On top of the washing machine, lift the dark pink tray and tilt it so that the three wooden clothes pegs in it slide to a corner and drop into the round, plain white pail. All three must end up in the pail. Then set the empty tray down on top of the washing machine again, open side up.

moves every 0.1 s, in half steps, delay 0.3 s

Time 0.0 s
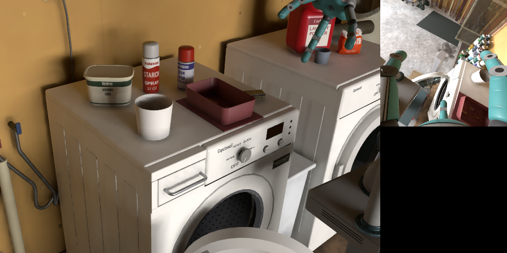C529 R584585533450563440431513571184t500394679i591553679m409553679e688571500

hold
Rt500498499i502501499m498501499
Rt500490495i509505495m491505495
Rt500480487i517510488m483510488
Rt500476483i521512485m479512485
Rt500483486i517510487m483510487
Rt500492492
Ri504502496m496502496
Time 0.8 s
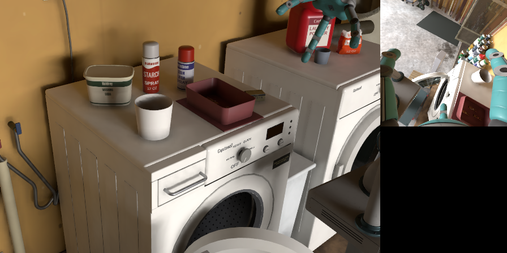C529 R584585533450563440431513571184t500379670i603559672m397559672e688571500

hold
Rt500503503i499499500m501499500
R494504503503502500500t500513511i489494508m511494508
R486510509508502500500t500513511i489494508m511494508
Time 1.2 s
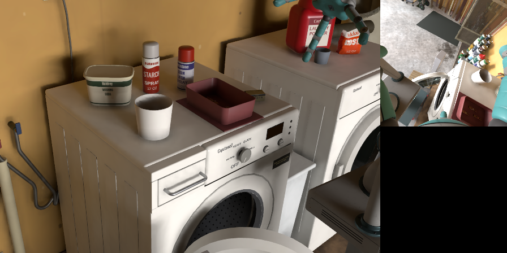C529 R584585533450563440431513571184t500367659i616567662m384567662e688571500

R476518519514504500500t500511509i490495507m510495507
R466526528520508500500t500505503i493496505m507496505
R456532538525510500500t500502500i495497503m505497503
R445540550531510497500t500507503i487492507m513492507
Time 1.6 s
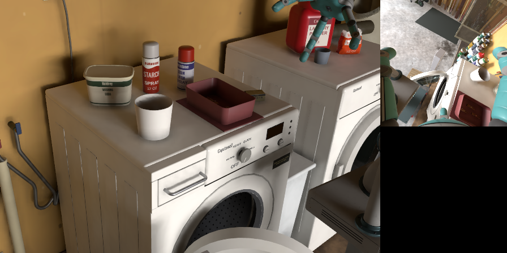C529 R582587535449565443432510573184t500379669i607562668m393562668e688570501

R441544560534512494500t500502501i496498502m504498502
R440544567534512494500t500507504i491495505m509495505
R440542572534510494500t500496498i505503498m495503498
R441544574530510493500t500501501i498498502m502498502
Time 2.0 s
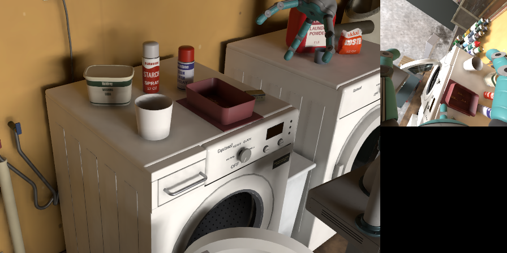C529 R571595545448576461437496577184t500386673i596556674m404556674e688569507

R444544574527510490500t500495498i507504496m493504496
R447546577527510487500
R450552577525508486500i505503497m495503497
R452554577521508484500
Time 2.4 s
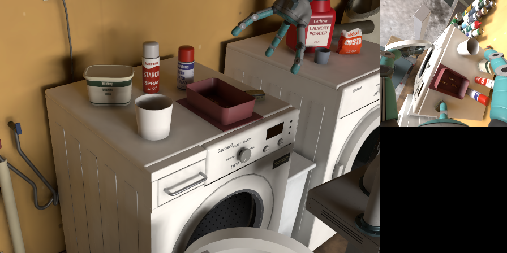C529 R558605561451586483442482579184t500386673i596555675m404555675e681566515

R457560575518508484500
R457566572517506483500
R459570567514506483500
R466578557511506483500
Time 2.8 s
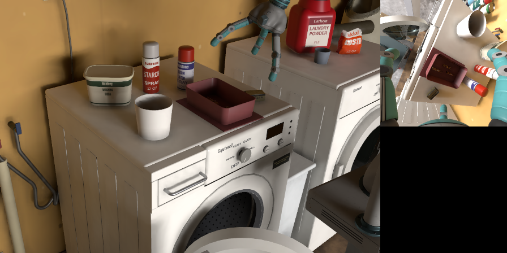C529 R547617579461592501443476579184t500382672i601558672m399558672e667564522

R475578545508504486500
R480572531506502489500
R486556520504502493500
R492540511503502497500
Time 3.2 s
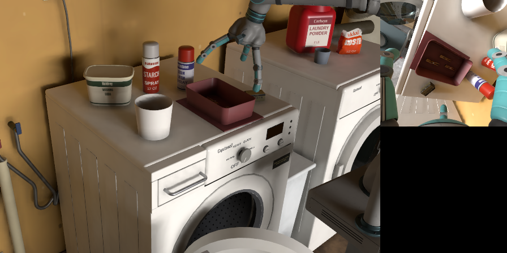C529 R540634593475596510443477578184t500382672i601558672m399558672e650565529

R497522503
R499508501
hold
hold
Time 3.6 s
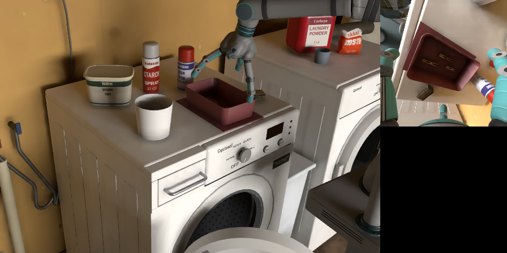C529 R537645597479597512442478579184t500382672i601558672m399558672e643566532

R501502499
R501512501
R500524503t500506504i496498503m504498503
R499536501
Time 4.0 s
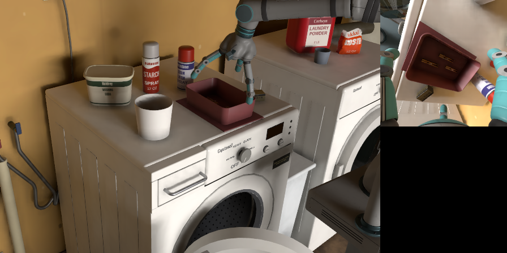C529 R537645597479597513443477579184t500382672i601558672m399558672e642566532

R499542501i496498503m504498503
R499542501t500502501
R499538501t500508503i490494505m510494505
R500534500t500501500i496498502m504498502
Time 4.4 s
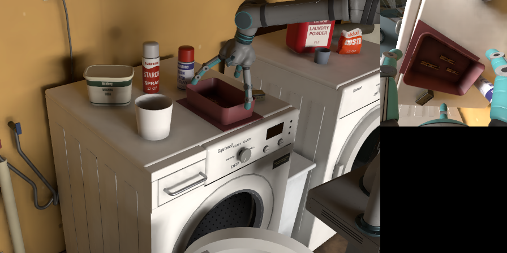C529 R537651597479597513442477579184t500388675i598557674m402557674e642567532

R501530501t500506502i490494505m510494505
R501524501t500505501i495497501m505497501
R500520500t500508502i488493501m512493501
R500510500t500508500
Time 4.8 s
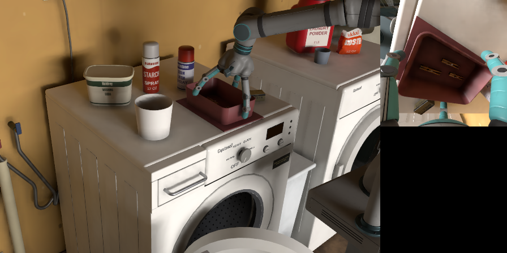C529 R537660597479597513442477579184t500392677i592553678m408553678e640568533

Rt500511500i502501499m509495499
Rt500509500i504503500m497502500
Rt500505501i495498501m503499501
Rt500506503i474485504m519489503
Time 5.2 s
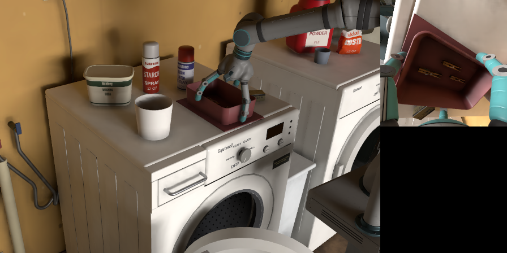C529 R537663598479597513443477579172t500403679i583547679m418547679e639568533

Rt500520504i462478503m537479502
Rt500530503i456476500m545476499
Ri458479500
hold
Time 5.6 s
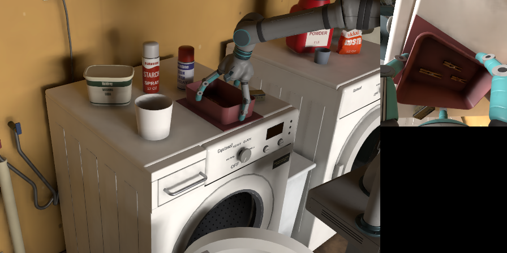C529 R537663598479597513442477579165t500408680i581545679m419544679e639568533

hold
R500486500i459479501
R499470499
R496446496501502501500
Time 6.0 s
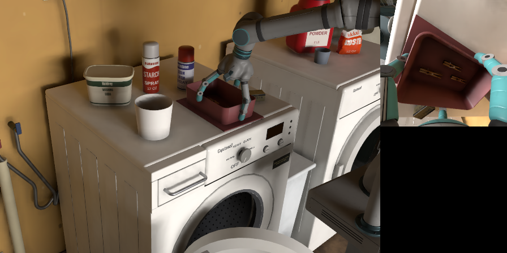C529 R537663597480597512442478579163t500409681i580544679m419543679e639568534

R493430493497502500500
R482416485489506500500
R470412476479512502500
R463416469475514503500
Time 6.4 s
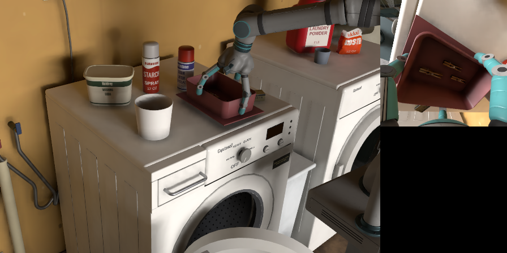C529 R536655597480597512443478579163t500409681i580544679m419543679e640567533

R459424468470516504500
R455428463467516504500
R452430461466516506500
R450432456468516507500
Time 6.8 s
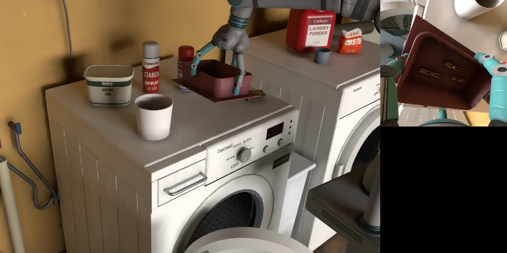C529 R529636590479598499451491587163t500409681i580544679m419543679e636568535

R447434454468516507500
R443434449468516510500t499529502m545477500
R440436449466514511500
R440438447466514511500
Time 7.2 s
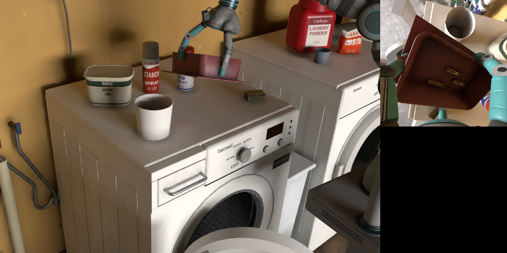C529 R519621580473594478462511592163t500409681i580544679m419543679e627571539

R442444448469514511500
R447452454473510513500
R457464461477508511500
R467476470483506509500
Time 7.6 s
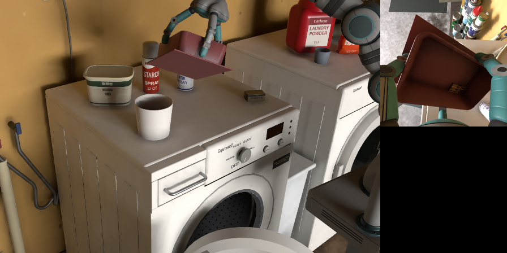C529 R505607568464584459472531591163t500409681i580544679m419543679e619575543

R480484480489504506500
R490492490
hold
Rt499529502i459478501
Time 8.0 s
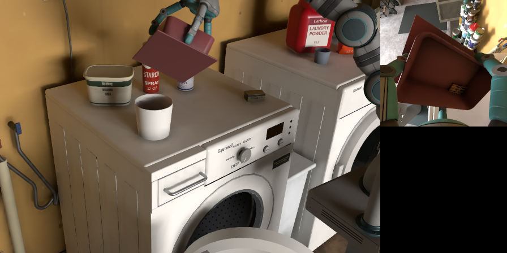C529 R496599560456575450474543587163t500409681i580544679m419543679e615578544

Rt499529502
R499498499499500501500t499529502
R491492492494502503500t499529502
R482486482490504504500t499529502m544476500
R467482468484506507500t499529502
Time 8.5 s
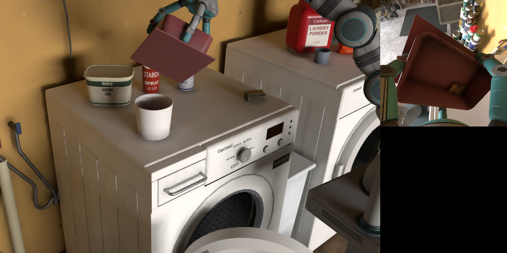C529 R495599559455573449474544586163t500409681i580544679m419543679e615578544

R457478458479506510500t498529502
R450480451475508514500t498529502
R449484452470508516500t498529502i460478501
R457490461470506516500t498529502
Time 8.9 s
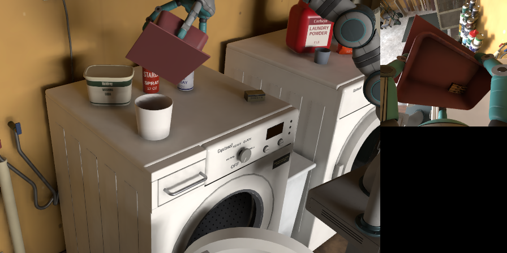C529 R491596554451568445475550583163t500409681i580544679m419542679e614578543

R467498473477506514500t498529502
R477500483483504511500t498529502m545476499
R487502490487502507500t498529502
Rt498529502
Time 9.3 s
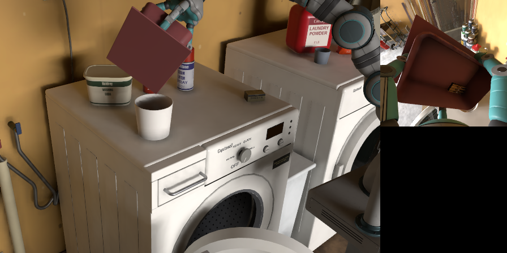C529 R480592544442550435474563573163t500409681i580543679m419542679e613579543

Rt498528502
R500500500t498528502
Rt498529502i461478501
R500500500499500501500t498529502
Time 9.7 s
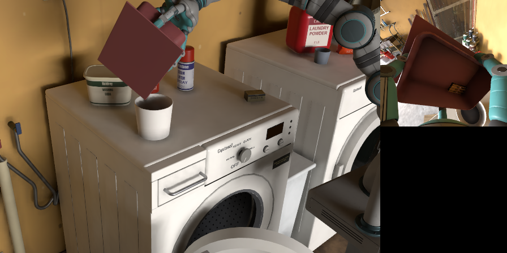C529 R476592541438541432472568567163t500409681i580543679m419542679e614578543

R496502499496502504500t498528502m546476499
R494506497492502506500t498528502
R491514497486502509500t498528502m546475499
R492522503480502511500t498528502
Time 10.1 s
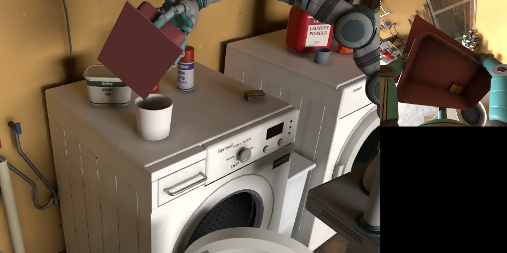C529 R476592541438540432471569567163t500409681i580543679m419542679e614578543

R499528510475500514500t498529502
R506534523472502517500t498529502i461480501
R513532532472502517500t498528502
R520524537473500516500t498528502m546474499
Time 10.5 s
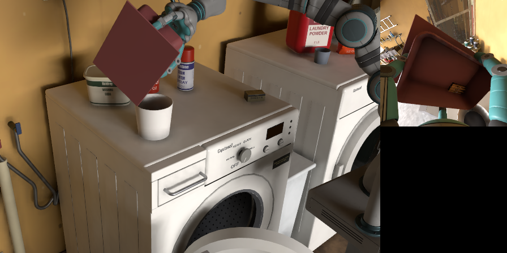C529 R474596541435526429467574558163t500408681i581542679m420542679e615578544

R520518534475500514500t498528502
R519512530477500514500t498528502
R516508527480500514500t498529502
R516508524483498511500t498528502
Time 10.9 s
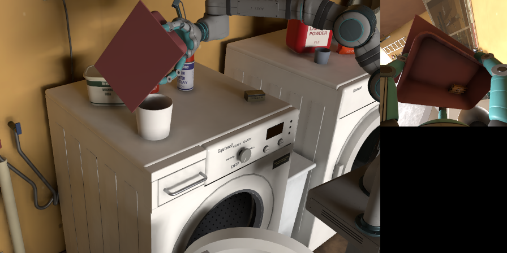C529 R477602548432503427458580542163t500408681i581542679m420542679e616579548

R514508523482498510500t498528502m546474498
R514506523482498510500t498528502
R513508521483498511500t498528502i462481501
R513508521483500511500t498528502
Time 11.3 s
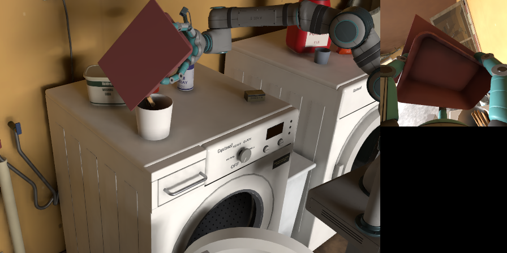C529 R481603554433486427450581530162t500408681i581542679m420542679e616582553

R513510521484500510500t498528502m546473498
R513510521484498510500t498528502
R511510520483498511500t498528502
R511510520483498511500t498529502m547473498
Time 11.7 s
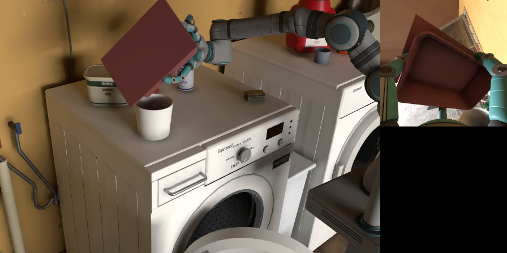C529 R484604559434471430444580520162t500408681i581542679m420542679e614585556

R510508516486498509500t498529502
R506506511490500504500t498528502
R503502506494500503500t498528502
Rt498528502
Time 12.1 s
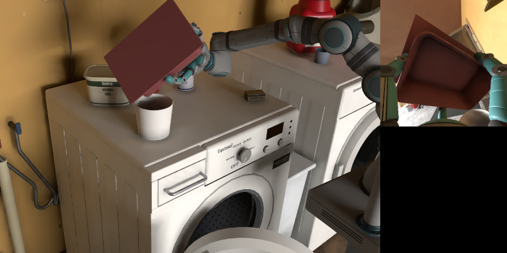C529 R487606563438459433438578510162t500408680i580542679m419542679e612589560

Rt498528502
Rt498528502i463481502
Rt498528502
Rt498528502
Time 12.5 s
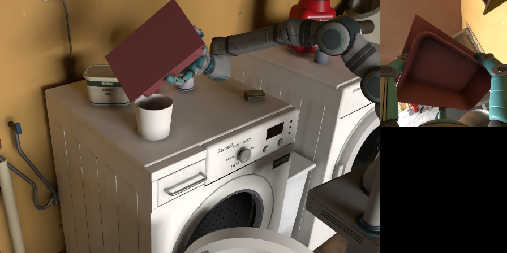C529 R487607565439455435436577506162t500408680i580542679m419542679e611590561

R499496496504500499500t497528502i463482502m548472498
R496494490507500496500t497528502
R490488482514500491500t497528502
R483484472523502486500t497528502
R480480463528502483500t497528502
R477482458530502481500t497528502i464482502
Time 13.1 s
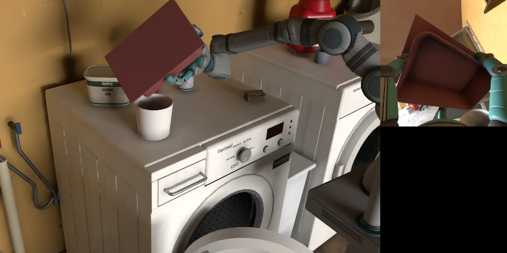C529 R487606564438457434437577508162t500408680i581542679m419542679e611589560

R474484458531502480500t497528502
R474484458534502480500t497528502
R474482455534500480500t497528502
R474478455531500480500t497528502
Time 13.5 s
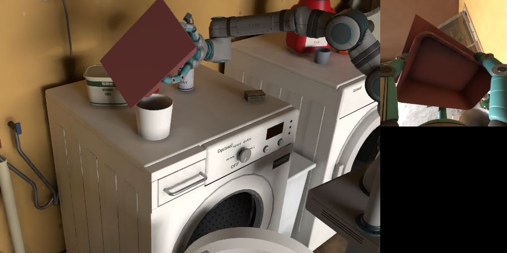C529 R482604555434479428447581525162t500408680i581542679m420542679e615584555

R477470458531500480500t497528502
R484462465532498481500t497528502
R496458476532498481500t497528502
R508462491532496481500t497528502m549471497
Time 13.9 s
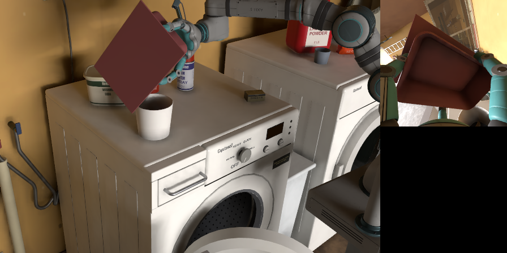C529 R477601547433504426458580543162t500408680i581542679m420542679e616580548

R523470508532494481500t497528502
R534484525532494481500t497528502
R543496539534494483500t497528502
R550508549532492484500t497528502
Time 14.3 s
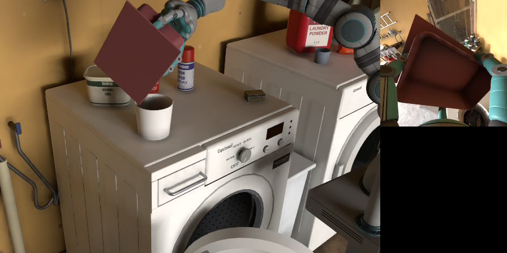C529 R475594540438535430469571564162t500408680i581542679m420541679e614579543

R557522556532490484500t497528502
R560532562532488484500t497528502
R561540560532488484500t497528502
R560550559532486484500t497528502
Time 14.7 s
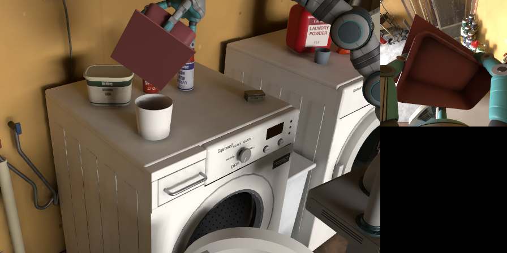C529 R485593549447560440474556579162t500408680i581542679m420541679e612579544

R560556556532484487500t497528502
R560562553532484487500t497529502
R560564551534484489500t497529502
R557568548534484489500t497529502
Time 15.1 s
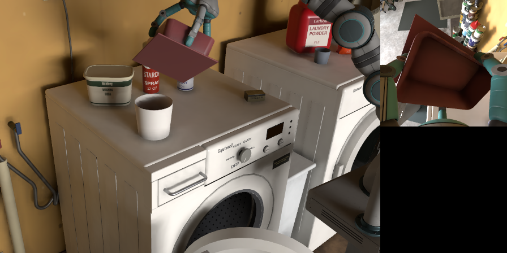C529 R499603563460579453472538588162t500408680i581542679m420541679e614579544

R554570545534484489500t497529502
R551570542534482491500t497529502
R548572539534482494500t497529502
R545574537534482494500t497529502
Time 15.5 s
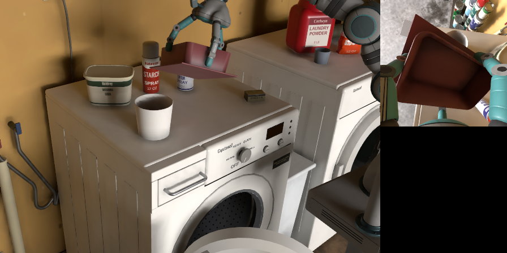C529 R512617575471591471464518592162t500408680i581542679m420541680e621574541

R541578532534482494500t497529502
R540584531533482496500t497529502
R534588525528486497500t497529502
R526588517518490498500t497529502i464483502
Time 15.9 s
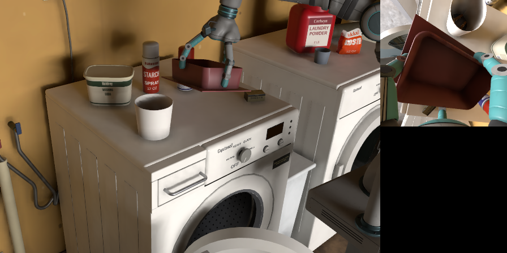C529 R522633585478597492452497588162t500408680i581542679m420541680e629570537

R517578508510494499500t497529502
R510562504t497529502
R503542500501500501500t497529502
R503528500t497529502
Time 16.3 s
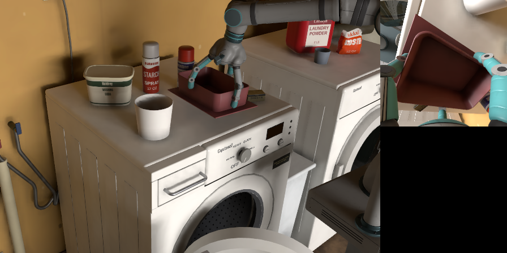C529 R529651592480598509443481580162t500408680i581542679m420541680e636569533

R500514500t497529502
R500508500t497529502
Rt497529502
Rt497529502m548471497
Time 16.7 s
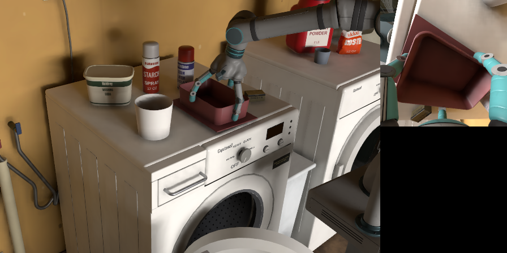C529 R530662593480597511443479579162t500408680i581542679m420541680e636569534

Rt497529502
Rt498514502i482491503m525485502
Rt500501500i500500501m501500500
Rt500498500i502501500m498501500
Rt500496500i503502500m497502500
Rt500490499i507506500m492506500
Rt500489499i510510499m490511500
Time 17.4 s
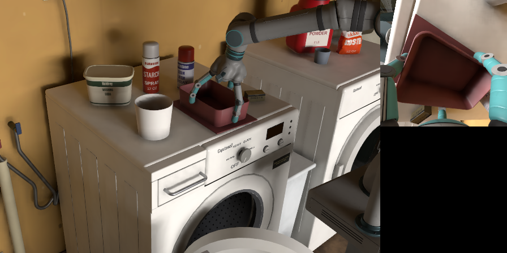C529 R530663593480597511443479579166t500406680i583543679m418541679e636570534

Rt500493499i506507500m494508500
Rm499504500
Ri499501500
hold
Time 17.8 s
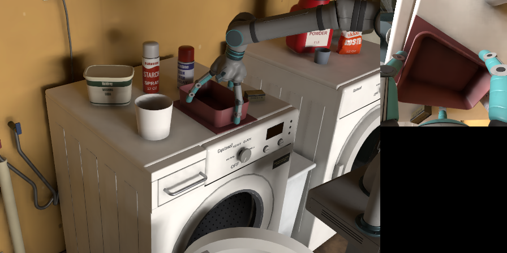C529 R530663593480597511443479579184t500395679i592551679m408551679e635570534

R500492500t500488493i509506493m490506493
R500480500t500485491i512508491m488508491
R500462500
R500446500
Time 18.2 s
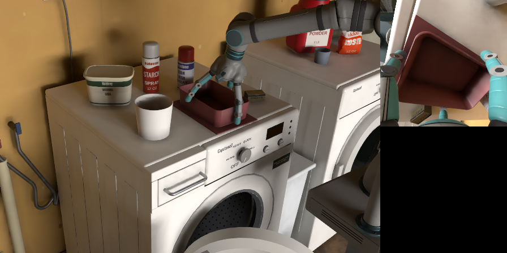C529 R530663593480597511443479579184t500394679i592553679m408552679e635570534

R501428499t500499499
R504414499501500501500
R507406496504500507500
R514408491510500516500
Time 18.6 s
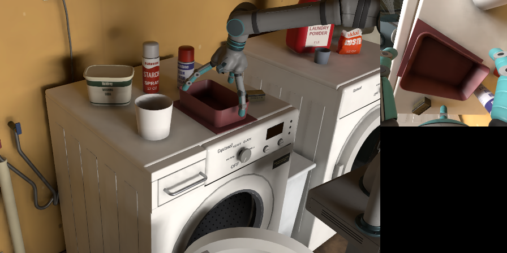C529 R530653593480597511443479579184t500379670i603560670m397560671e637569533

R524422487511500520500
R532442481511500520500
R531464480509500514500
R527478484504500507500
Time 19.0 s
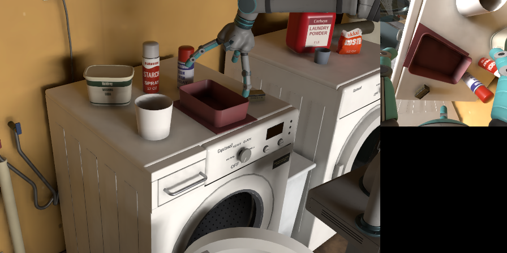C529 R533633591472595516445470578184t500380670i604560670m396560670e645566530

R517492491
R507498496
R501500499
hold
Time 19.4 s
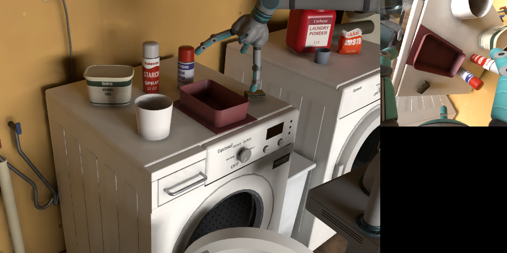C529 R539625588463591521448461576184t500380670i604560670m396560670e660565525

hold
hold
hold
hold
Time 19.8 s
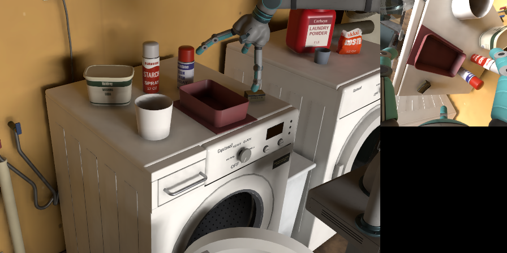C529 R539625588463591521448461576184t500380670i604560670m396560670e661565524

hold
hold
hold
hold
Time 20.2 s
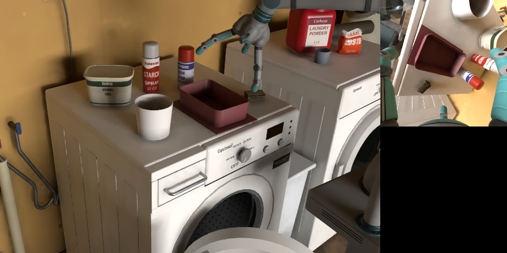C529 R539625588463591521448461576184t500380670i604560670m396560670e661565524

done
